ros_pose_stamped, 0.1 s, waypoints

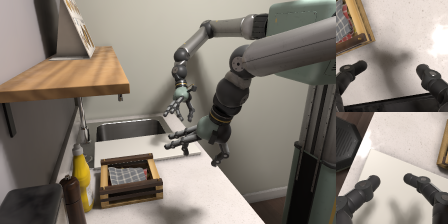R 440 -239 1065, 5 59 -81, 87 37 32, 32, tips 0 -26 145, 23 102 129, 0 24 147, -23 102 129. L 526 165 1101, 17 -35 -92, -86 41 -32, 70, tips 0 44 145, 23 -103 129, 0 -43 147, -23 -102 130. Base. Camera 774 753 1465, -23 -91 -33, -97 25 -1
right_pose: {position: {x: 0.4398, y: -0.2391, z: 1.0647}, orientation: {x: -0.488, y: -0.815, z: -0.280, w: 0.136}}
right_gripper: {position: 0.0323}
right_thumb: {thumb_x: 0.0000, thumb_y: -0.0259, thumb_z: 0.1449}
right_index: {index_x: 0.0230, index_y: 0.1023, index_z: 0.1290}
right_middle: {middle_x: 0.0000, middle_y: 0.0241, middle_z: 0.1468}
right_ring: {ring_x: -0.0230, ring_y: 0.1024, ring_z: 0.1291}
left_pose: {position: {x: 0.5263, y: 0.1647, z: 1.1011}, orientation: {x: 0.507, y: -0.839, z: 0.197, w: 0.015}}
left_gripper: {position: 0.0695}
left_thumb: {thumb_x: 0.0000, thumb_y: 0.0442, thumb_z: 0.1452}
left_index: {index_x: 0.0230, index_y: -0.1027, index_z: 0.1292}
left_middle: {middle_x: 0.0000, middle_y: -0.0430, middle_z: 0.1469}
left_ring: {ring_x: -0.0230, ring_y: -0.1020, ring_z: 0.1296}
base: {forward: 0.0000, left: 0.0000, turn_left: 0.000}

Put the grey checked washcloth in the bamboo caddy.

right_pose: {position: {x: 0.4404, y: -0.2396, z: 1.0645}, orientation: {x: -0.488, y: -0.815, z: -0.281, w: 0.135}}
right_gripper: {position: 0.0326}
right_thumb: {thumb_x: 0.0000, thumb_y: -0.0257, thumb_z: 0.1449}
right_index: {index_x: 0.0230, index_y: 0.1024, index_z: 0.1290}
right_middle: {middle_x: 0.0000, middle_y: 0.0244, middle_z: 0.1470}
left_pose: {position: {x: 0.5128, y: 0.1742, z: 1.1020}, orientation: {x: 0.503, y: -0.842, z: 0.193, w: 0.021}}
left_gripper: {position: 0.0698}
left_thumb: {thumb_x: 0.0000, thumb_y: 0.0446, thumb_z: 0.1452}
left_index: {index_x: 0.0230, index_y: -0.1027, index_z: 0.1293}
left_middle: {middle_x: 0.0000, middle_y: -0.0434, middle_z: 0.1469}
left_ring: {ring_x: -0.0230, ring_y: -0.1023, ring_z: 0.1293}
base: {forward: -0.0006, left: 0.0000, turn_left: 0.000}
